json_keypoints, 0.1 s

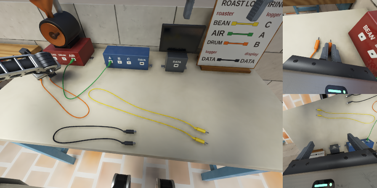R 386 -116 348, 0 0 -100, 0 100 0, 110. L 544 549 17, 39 66 -65, 86 -50 0, 11. Base. Head 5 50. Camera 117 7 414, 64 6 -77, 10 -100 0
{"right": {"points": [386.2, -115.9, 467.9, 386.1, -180.8, 347.8, 386.3, -50.8, 347.9]}, "left": {"points": [497.3, 470.1, 94.2, 557.0, 541.3, 16.7, 530.1, 557.0, 16.6]}, "base": [0.0, 0.0, 0.000], "head": [0.095, 0.872]}

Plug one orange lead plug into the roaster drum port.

{"left": {"points": [497.2, 469.6, 106.2, 554.1, 542.1, 28.7, 536.9, 552.8, 28.6]}, "base": [-0.1, 0.0, 0.000]}
